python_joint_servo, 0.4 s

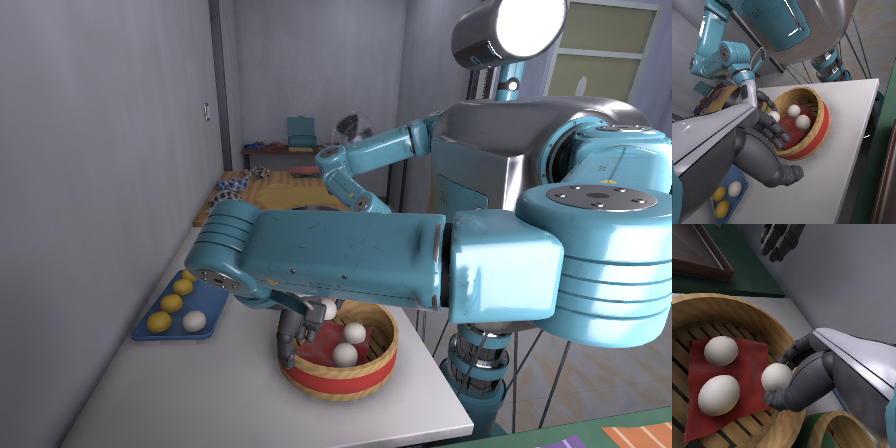R joints 78 17 -101 115 26 -79 87, 414 27 864, 4 1 -100, 94 35 4, 41, tips 15 18 124, 21 75 125, 4 74 125. L joints 92 45 -92 76 125 -84 -93, 485 230 948, 0 0 -100, 50 87 0, 40, tips 15 -20 124, 21 -75 125, 4 -75 125. Torso joints 304. Base. Camera 510 601 1274, -18 -92 -36, -98 18 3
right.servo_j([1.362, 0.293, -1.768, 2.010, 0.462, -1.387, 1.524])
right.gripper.move(0.041)
right.move_thumb(0.015, 0.018, 0.124)
right.move_index(0.021, 0.075, 0.125)
right.move_middle(0.004, 0.074, 0.125)
left.servo_j([1.599, 0.779, -1.608, 1.322, 2.176, -1.458, -1.628])
left.gripper.move(0.040)
left.move_thumb(0.015, -0.020, 0.124)
left.move_index(0.021, -0.075, 0.125)
left.move_middle(0.004, -0.075, 0.125)
torso.move(0.304)
base.move(0.000, 0.000, 0.000)

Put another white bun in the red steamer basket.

right.servo_j([1.284, 0.274, -1.831, 1.926, 0.361, -1.319, 1.552])
right.gripper.move(0.038)
right.move_thumb(0.015, 0.020, 0.124)
right.move_index(0.021, 0.074, 0.125)
right.move_middle(0.004, 0.073, 0.125)
left.servo_j([1.602, 0.780, -1.607, 1.325, 2.176, -1.459, -1.626])
left.move_thumb(0.015, -0.019, 0.124)
torso.move(0.303)
